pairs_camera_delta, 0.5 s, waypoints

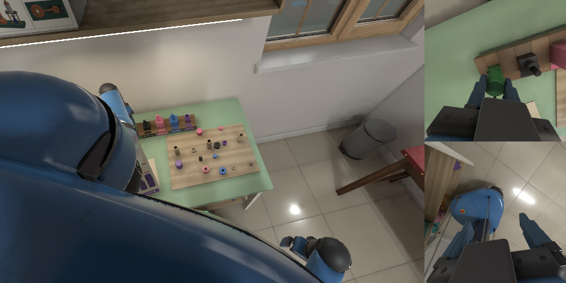R 304 398 647, 0 51 86, 82 49 -29, 94. L -449 -100 974, -1 52 86, 96 25 -14, 35. Base. Head 30 59. Camera 891, 0 -51 -86

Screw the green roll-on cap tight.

R: position x=+0 y=+0 z=+0 | L: position x=+0 y=+0 z=+1 rotation rx=+0.0 ry=+30.7 rz=+50.3 grip=-8 | base forward=+0 left=+0 turn_left=+0.0
